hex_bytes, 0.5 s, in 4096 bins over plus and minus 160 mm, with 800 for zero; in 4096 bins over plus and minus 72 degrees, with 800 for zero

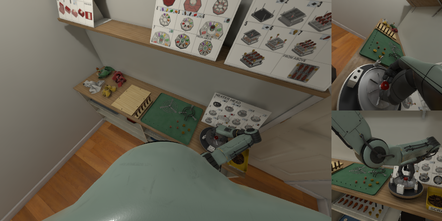R 402 838 313, 0 100 0, -69 0 73, 31, tips 19 31 149, 31 81 149, 8 81 150, -13 48 80. Base. Camera 1807, 0 83 56, 100 0 0

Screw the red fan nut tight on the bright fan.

8058087F780080080DD5D7FF8588008007B3801800794801800800800800800800
